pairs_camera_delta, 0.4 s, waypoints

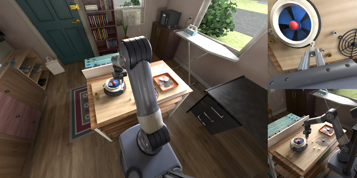R -115 -60 794, 0 61 79, 90 -34 27, 19. Base. Head -22 52. Camera 797, 0 -62 -79

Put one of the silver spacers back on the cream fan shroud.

position x=+0 y=+15 z=+18 grip=-3 | head pan=+0.2 tilt=-0.2
